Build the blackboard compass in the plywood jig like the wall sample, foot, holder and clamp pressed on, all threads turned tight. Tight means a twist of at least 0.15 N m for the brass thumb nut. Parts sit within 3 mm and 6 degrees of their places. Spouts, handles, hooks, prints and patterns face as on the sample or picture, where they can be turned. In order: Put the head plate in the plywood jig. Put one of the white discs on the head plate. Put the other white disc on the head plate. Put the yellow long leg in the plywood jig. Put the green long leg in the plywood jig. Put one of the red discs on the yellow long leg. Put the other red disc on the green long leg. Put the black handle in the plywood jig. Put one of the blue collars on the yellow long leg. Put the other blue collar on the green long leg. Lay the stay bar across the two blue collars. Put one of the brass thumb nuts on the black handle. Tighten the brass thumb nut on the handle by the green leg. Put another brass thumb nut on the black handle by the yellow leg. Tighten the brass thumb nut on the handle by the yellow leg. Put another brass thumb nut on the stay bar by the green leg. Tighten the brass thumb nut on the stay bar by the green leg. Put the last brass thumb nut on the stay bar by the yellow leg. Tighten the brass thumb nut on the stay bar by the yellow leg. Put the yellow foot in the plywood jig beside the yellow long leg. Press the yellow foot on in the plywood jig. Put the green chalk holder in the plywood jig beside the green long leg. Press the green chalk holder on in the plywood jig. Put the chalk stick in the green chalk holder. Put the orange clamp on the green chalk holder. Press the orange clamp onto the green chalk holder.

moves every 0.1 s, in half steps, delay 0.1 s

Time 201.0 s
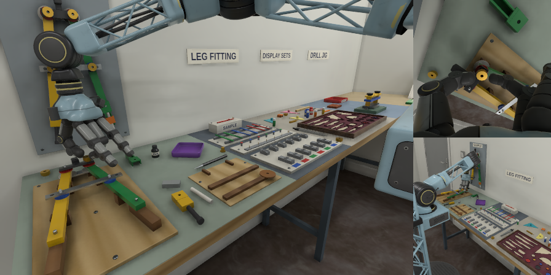C519 R412559388502600499594497465025t500475657i530625657m500523660r470622660e520456403

R500500500500510500500t500504500m500495500r500503497
R500500500500518500500t500503500m500495500
R500500500500530500500t500503500m500495500
R501500499500554500500t500499499m500498499e491462472
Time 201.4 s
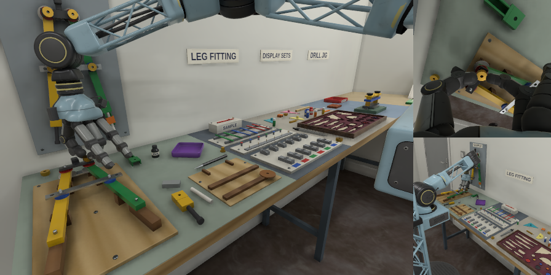C519 R412559388502600499588497452016t500479658i530625657m500518661r470621661e520455403

R500502500500578500500t500501498i500496503m500496497r500502498e487444454
R499500499500592500500i500494505r500500499
R500500500500594500500t500503499i500494505m500495498r500499500
R501500501499594499500t500504499i500495504
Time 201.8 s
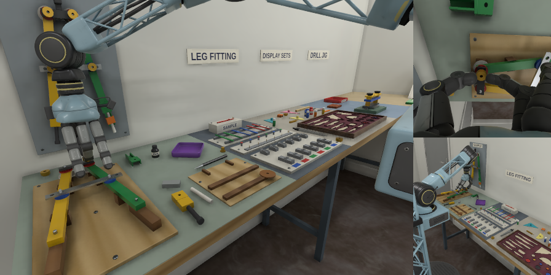C519 R412559388501600498552498415016t500478657i530620660m500517659r470618663e518447396

R500500500499594499500i500494505m500494498r500501499
R500500500500594500500t500505498i500494505r500502498
R500500500500592500500i500493505m500492497r500502499
R500500500500592500500e495480479
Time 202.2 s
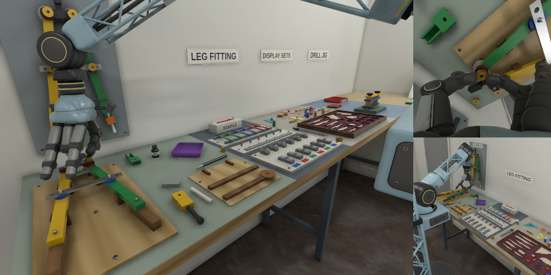C519 R412559388499600498480498402016t500478658i530612667m500517660r470613667e517440390

R500502500500594500500t500506497i500496502m500491496r500501499
R500502500500594500500i500495503m500490495
R500502500500594500500t500507497i500494504m500489495r500497502
R500502500499594499500i500494504r500495504
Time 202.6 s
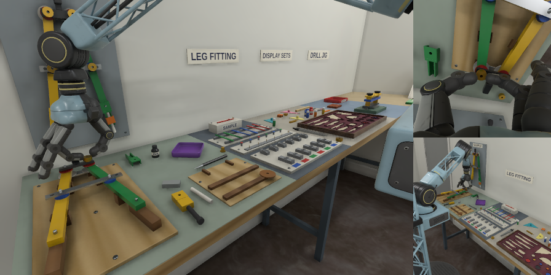C519 R412559388498600499423497436016t500478658i530606671m500517660r470613666e515436384

R500502500499594499500t500508496i500495503m500488494r500494504
R500502500500594500500
R501502499500594500500t500509496i500497501m500486494
R501502499500594500500i500496502r500496502
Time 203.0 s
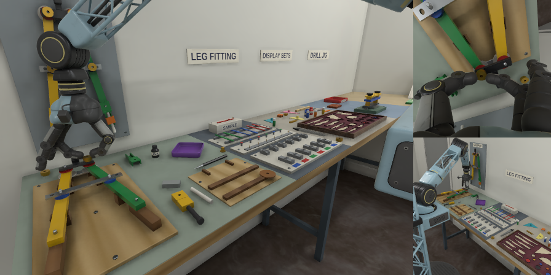C519 R412559389497600500401497490016t500478658i530601673m500517660r470607670e513433378

R500502500500594500500i500496502r500495503e488490466
R501502499500596500500i500495502m500486493r500495503
R501502499500598500500r500495502
R501502499500598500500
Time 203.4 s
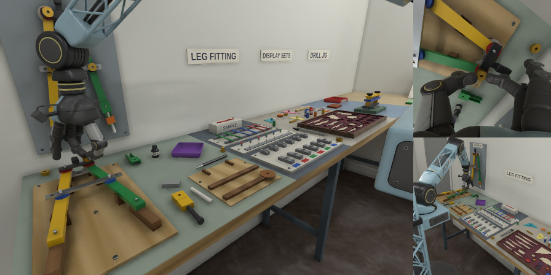C519 R412559389498600501417497555015t500478658i530596676m500517660r470602673e511431371

R499502499500598500500r500497501
R499504499500598500500r500495502
R500504497500598500500
R500504497500596500500
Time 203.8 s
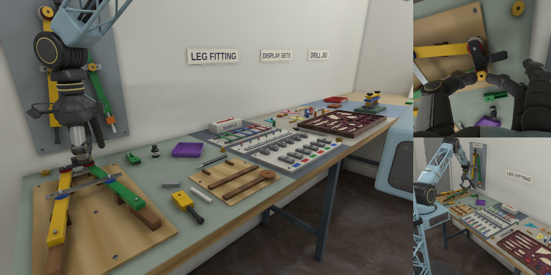C519 R412559389499600503481497598015t500479658i530595676m500517660r470596676e507429360

R500504497499596499500
R500504497499598499500
R499504499500598500500
R499504499501598499500e485510469
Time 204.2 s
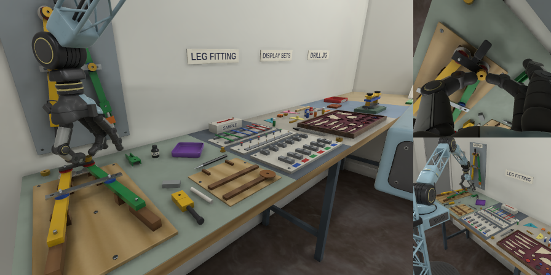C519 R412559389501600502541498591015t500479658i530595676m500517660r470595676e505430354

R499504499500598500500
R499504499500580500500
R499504499500544500500
R499504499
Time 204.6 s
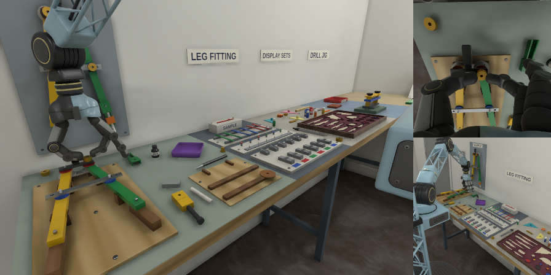C519 R412559389502600502586498551015t500479658i530595676m500517660r470595676e502432348

hold
hold
R499504499500496500500t500505497m500492496
R499504499500494500500t500501500m500499500
R499502499500490500500t500499500m500501500
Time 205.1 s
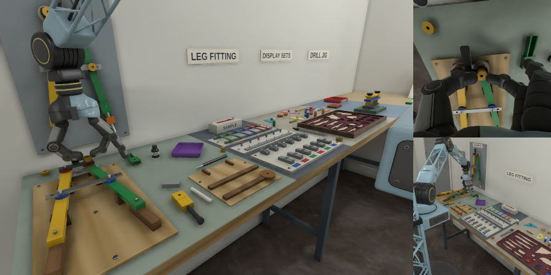C519 R412559389502600502587497549015t500479658i530595676m500517660r470595676e502432347

R500502500499480499500
R500498500500450500500t500498500m500501500
R501494501500418500500t500497500m500501500
R503490497500402500500t500495500m500505500
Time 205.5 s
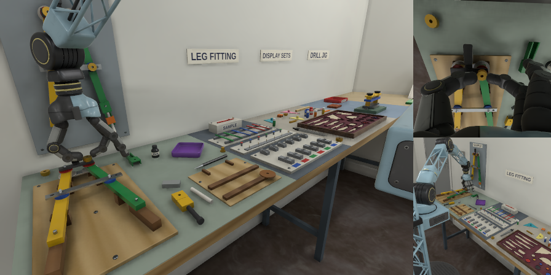C519 R412559389502600502577497563017t500478658i530595676m500519660r470595676e503432349

R506492494500400500500i500514493m500505500r500514493
R507494490500400500500i500520489r500520489
R510496487500400500500t500499500i500520488r500520488
R511498486500400500500i500515489r500515489
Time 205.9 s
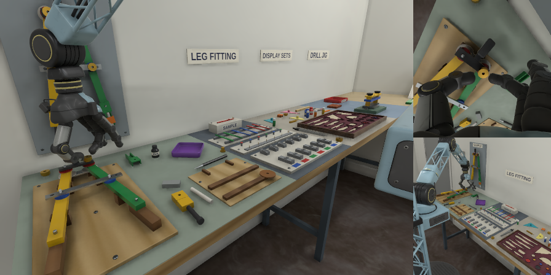C519 R413558387500600503518497598026t500474658i530607670m500523660r470607670e506428355

R513500484500398500500i500511492r500510492
R513500484500398500500i500507494r500507494
R507500490500398500500
R504500496500400500500i500502498
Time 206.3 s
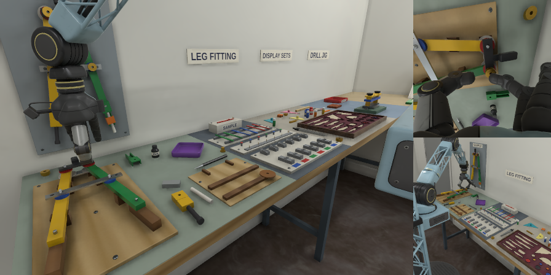C519 R415557384498600503447497585027t500473658i530622659m500524660r470622659e510425361

R501500501499402499500e518510554
R501500501499402499500r500501499
R499500504500402500500
R492500509500404500500
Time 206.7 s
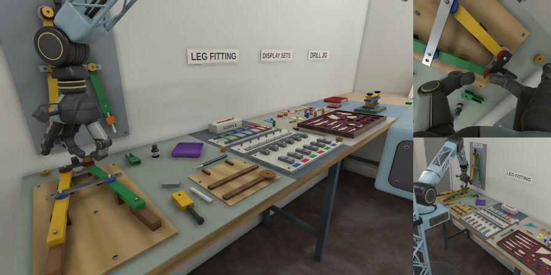C519 R415558384498600501402498521027t500473658i530624657m500524660r470624657e514427373

R487498516500408500500
R486502520500410500500
R488500519500410500500
R489500514500408500500
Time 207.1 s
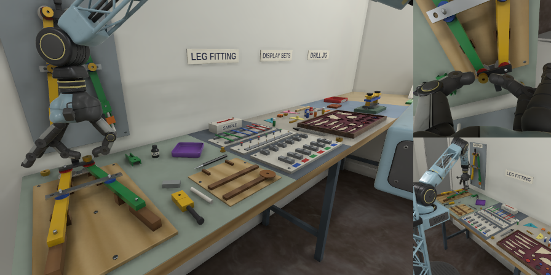C519 R413558386498600500407498463027t500473658i530624657m500524660r470625657e515431380

R493500507500406500500
R500500503500406500500e509530539
R501500501500408500500
R500500503500408500500
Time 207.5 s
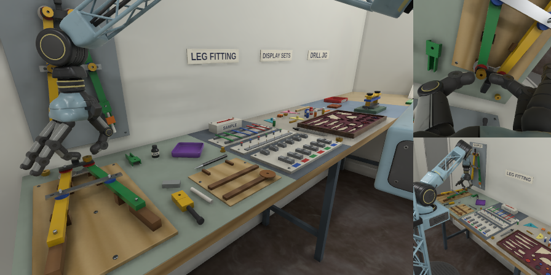C519 R412558388499600498450498413027t500473658i530624657m500524660r470625657e516438387

R500500500500408500500
R500500497500408500500
R500502500500410500500
R500504500500410500500e506532528
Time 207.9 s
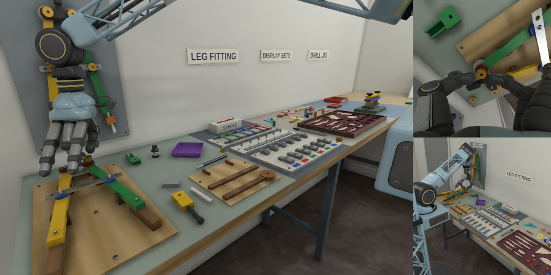C519 R412558388500600498514498401027t500473658i530624657m500524660r470625657e518443393

R501506499500408500500e508544538
R503510500500406500500e512568554
R500510500500402500500e516592563
R500508503500412500500e515596556
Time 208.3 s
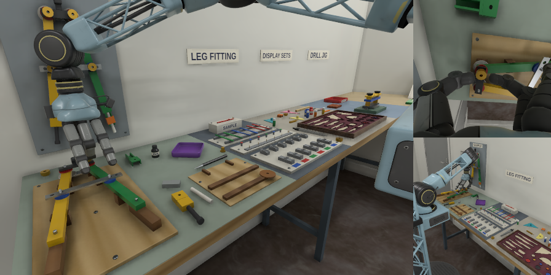C519 R412559388502600498572497431027t500473658i530624657m500524660r470625657e519452401

R500504503500448500500e510560532
R500502500500482500500
hold
hold
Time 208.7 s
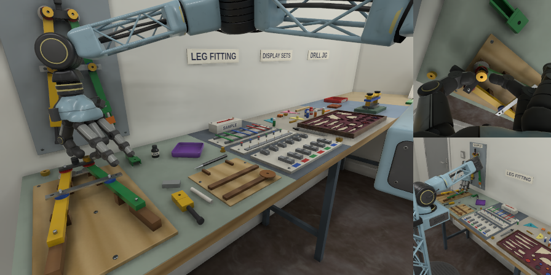C519 R412560388503600499594497466027t500473658i530624657m500524660r470625657e521465408

R500500500500502500500t500503500m500497500
R501498499500504500500t500505500m500495500
R501498499500508500500t500505500m500495500
R500500500500510500500t500504500m500495500
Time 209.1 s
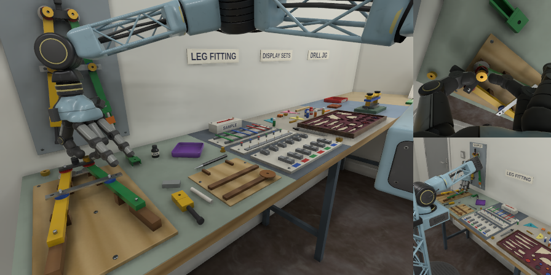C519 R412560388503600499593497465023t500476658i530624657m500522660r470625657e521465408

R500500500500518500500t500498500m500495500
R500500500500530500500t500500499m500497498
R500502500500558500500t500501498i500496504m500495497r500496504e493456476
R499502499500584500500t500504498i500495504m500495497r500493506e487420451
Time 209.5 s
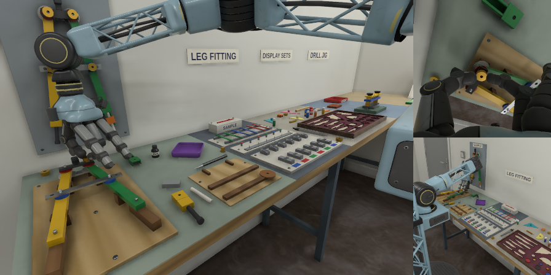C519 R412560388503600499588497452018t500477658i530624657m500518661r470625657e521464408

R499500499500598500500i500493506e481402431
R500500500500598500500i500494505m500495499e479414427
R499500501500596500500i500495504r500496503
R500500500500594500500t500503499i500496503r500496503
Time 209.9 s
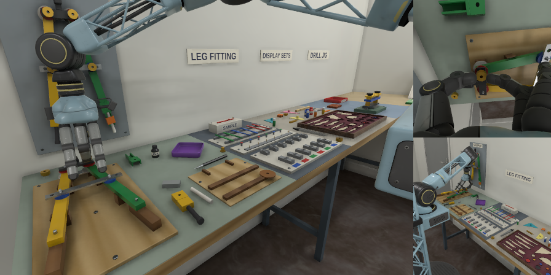C519 R412560388501600498542498409018t500477657i530618663m500518659r470618663e518446395

R501502501500594500500
R501502501500594500500
R500502500500594500500
R500502500499594499500
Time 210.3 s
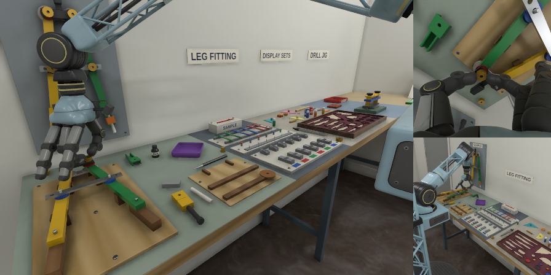C519 R412560388499600498467498406017t500478657i530614665m500518660r470614665e516439387

R500502500500594500500
R500502500500594500500
R500502500500594500500
R500504500500594500500
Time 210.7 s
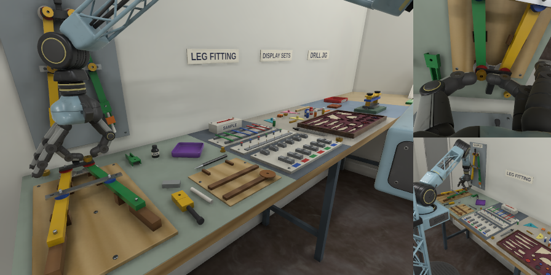C519 R412559388498600499420498440017t500477657i530614665m500518660r470614665e514435382

R501504499500594500500e491486469
R501502499500594500500
R501504501499596499500
R501504499500596500500
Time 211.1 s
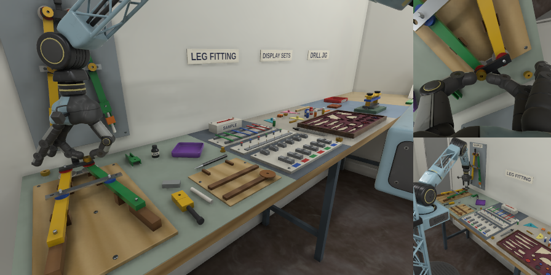C519 R412559389497600501401497512017t500478657i530614666m500518660r470614665e512432373

R501504499500598500500
R501504499500598500500
R500504500500598500500
R501504499500598500500
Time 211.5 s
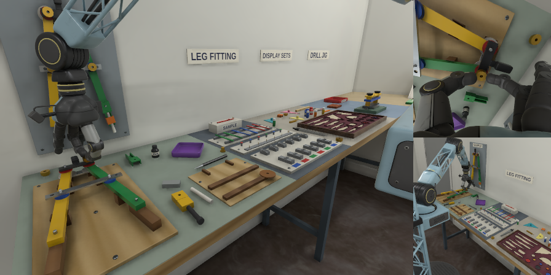C519 R412559389498600502432497573017t500478657i530614666m500518660r470614665e509430364

R500504497500598500500
R500504497499598499500
R500504497499598499500
R501504499500598500500
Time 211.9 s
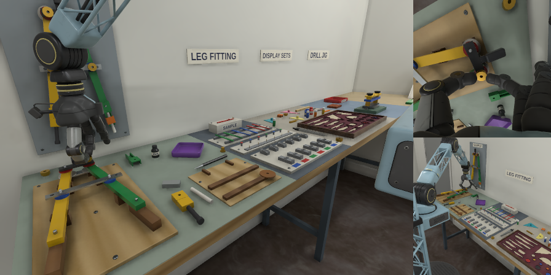C519 R412559389499600503487497599017t500478657i530614666m500517660r470614665e506430358

R501504499501598499500
R501504499501598499500
R500504497500598500500e485512472
R500504497500598500500
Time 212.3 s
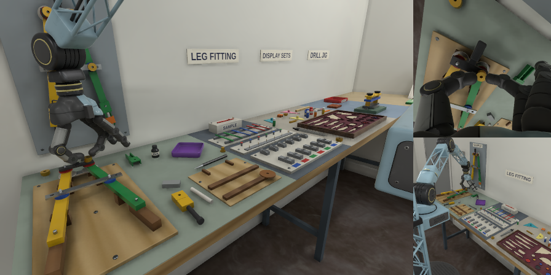C519 R412559389501600503555497583015t500478657i530614666m500517659r470614665e503431350

R500504497499574499500
R500504497499536499500
R500504497500508500500
hold
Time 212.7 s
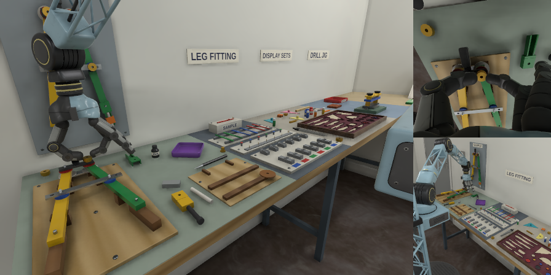C519 R412559389502600501589497545015t500479657i530614666m500517659r470614665e502433346

hold
Rt500501500m500498499
R500504497499494499500t500499500m500499500
R500504497499490499500m500501500
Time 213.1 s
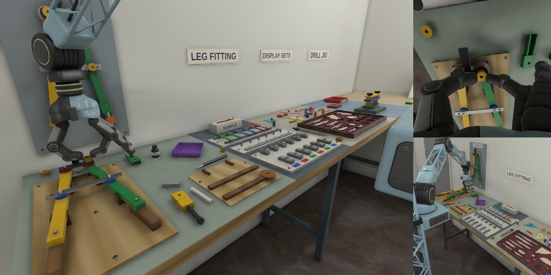C519 R412559389502600502589498545015t500479657i530614666m500517659r470614665e502433346

R500504497500486500500
R500500497500464500500t500498500m500502500
R501496499500430500500t500498500m500502501
R501494499500406500500t500496500m500504501
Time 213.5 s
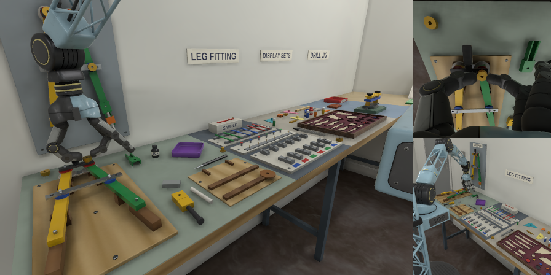C519 R412559388502600502574497568019t500477657i530614666m500519659r470614665e503432348

R504492496500400500500t500498500m500504500
R507492490500400500500t500498500i500505496m500504500r500505496
R508494489500400500500i500508494m500502500r500508494
R511498489500398500500t500499501i500508493r500508494
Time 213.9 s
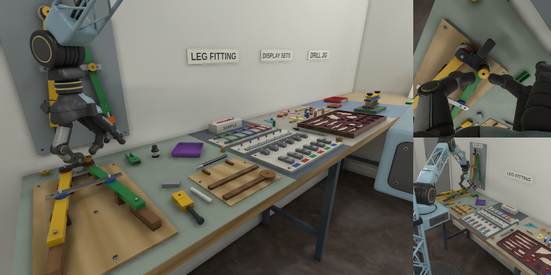C519 R413558387500600503511497599026t500475657i530619662m500523660r470619662e506428354

R511498486500400500500i500505495r500505495
R513498484500400500500i500502498
R511498486500400500500i500505496r500503497
R507500493500400500500
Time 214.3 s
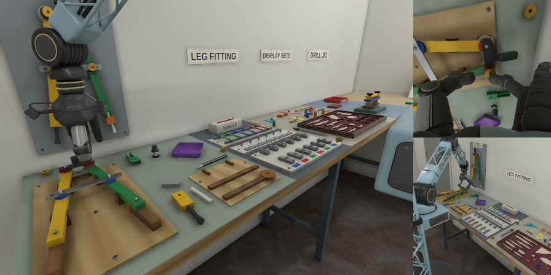C519 R415558384498600503450497586027t500474658i530620661m500523660r470620661e509426359

R501500499500400500500r500505496
R500500500500402500500r500505496e515510554
R500500500499404499500r500503497
R497500506499406499500
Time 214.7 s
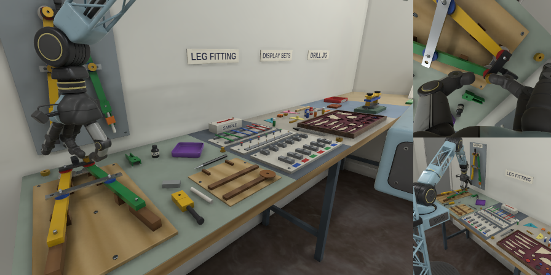C519 R415558384497600502405497532027t500474658i530625657m500523660r470624658e513426368

R490500513500408500500
R486500517500408500500r500503497
R488500519500408500500
R486500520500408500500
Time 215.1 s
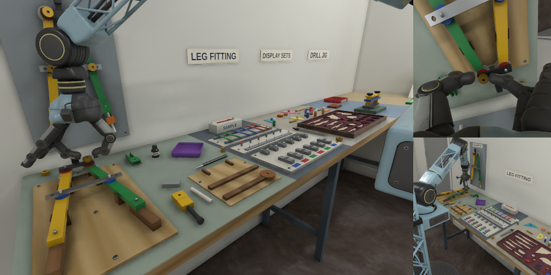C519 R413558386498600500406498467027t500474658i530625657m500523660r470622659e515430377

R492500514500408500500
R496500507500408500500
R500500500500408500500
R500498500500408500500
